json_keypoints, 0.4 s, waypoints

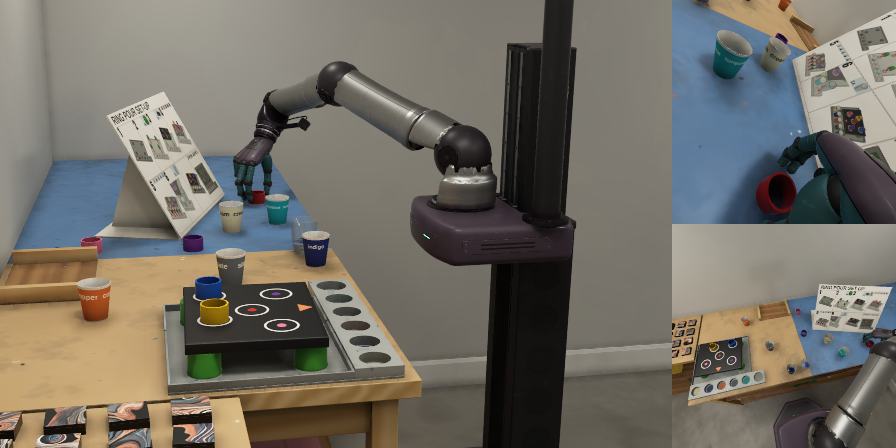R 425 -498 865, 0 0 -100, 71 70 0, 60, tips 15 8 125, 23 83 126, 7 83 125, -10 40 66, -22 39 59. Base. Camera 686 1822 1399, -19 -95 -25, -98 19 1
{"arm": {"points": [424.8, -498.6, 985.1, 396.0, -526.2, 865.1, 453.0, -469.9, 865.2], "thumb": [15.5, 8.3, 124.7], "index": [23.4, 83.4, 125.7], "middle": [6.6, 83.3, 125.3], "ring": [-10.2, 40.3, 66.3], "little": [-21.7, 39.4, 59.3]}, "base": [0.0, 0.0, 0.000]}

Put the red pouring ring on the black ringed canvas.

{"arm": {"points": [424.4, -498.9, 981.9, 398.2, -524.0, 861.9, 450.0, -472.9, 862.0], "thumb": [15.5, 12.3, 124.7], "index": [23.5, 81.3, 125.7], "middle": [6.6, 80.5, 125.3], "ring": [-9.8, 40.3, 66.3], "little": [-21.0, 38.6, 58.8]}, "base": [-0.1, -0.2, 0.000]}
